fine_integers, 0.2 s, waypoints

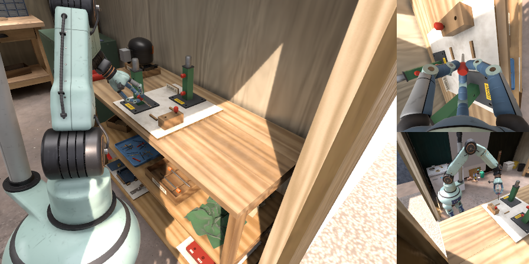R 445 278 130, 49 -46 -74, -25 74 -62, 15, tips 0 -15 146, 13 7 146, -15 8 146. Base. Camera -240 -460 630, 70 43 -57, 55 -84 5
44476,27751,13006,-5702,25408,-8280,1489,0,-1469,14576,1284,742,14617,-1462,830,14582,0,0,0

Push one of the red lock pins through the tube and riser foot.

43887,30928,11684,-7493,22988,-9828,1357,0,826,13178,-1622,-1048,12320,1518,-768,12301,-2,5,0
